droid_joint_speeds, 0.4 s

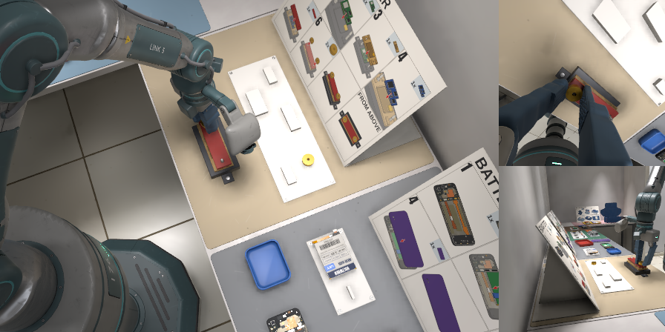R joints -22 35 114 -13 31 -166, 497 155 54, 4 -11 -99, 31 -94 11, 25. Torso joints 193. Camera 380 -287 1033, 14 30 -94, 88 -47 -2

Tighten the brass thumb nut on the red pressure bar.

[0.00, 0.03, -0.07, 0.13, 0.17, 1.18, 0.77, 0.000]
